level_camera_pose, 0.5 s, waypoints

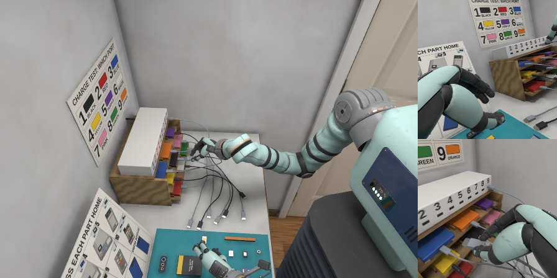R -50 672 582, -68 72 -12, -17 1 99, 3, tips 13 29 105, 14 51 106, 5 38 53. L 2 733 297, -17 69 70, 84 47 -26, 26, tips 13 -20 104, 18 -58 105, 4 -58 105. Base. Camera 875, 0 71 70, 100 0 0
R488668396432572488483501599003t500500500i500500500m500500500 L500683324483569570584547474026t500500500i500500500m500500500 B500500500

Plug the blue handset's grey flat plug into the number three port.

R471668401431573502503500600000t502509497i501490497 L500683324484569570584547474026
